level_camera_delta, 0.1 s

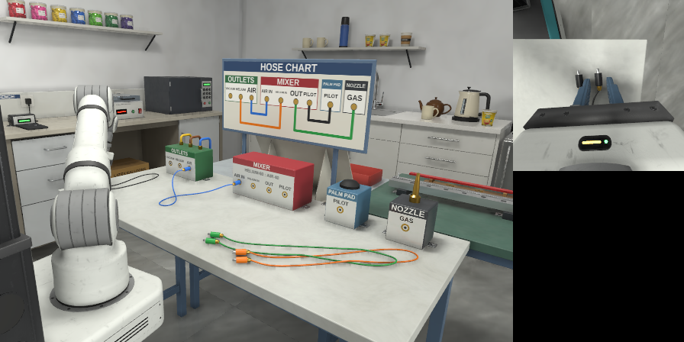R -591 421 1317, -19 94 -28, -83 0 56, 30. Base. Camera 450, 1 27 96, 100 -2 0

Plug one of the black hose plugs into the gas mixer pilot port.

R497511497500500500500 B500500500
